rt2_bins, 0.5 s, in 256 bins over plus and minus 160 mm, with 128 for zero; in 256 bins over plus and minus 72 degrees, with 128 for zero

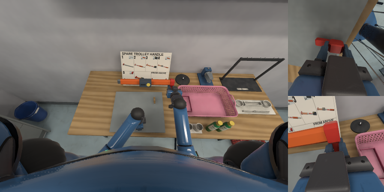R 578 -195 176, 88 2 -47, 1 -100 -2, 22. L 320 37 53, 0 0 -100, -99 -15 0, 47. Base. Head 1 59. Camera 99 1 847, 51 1 -86, 1 -100 0

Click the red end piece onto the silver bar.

0 128 128 128 128 128 128 255 144 143 195 122 113 169 153 128 128 128 128 128
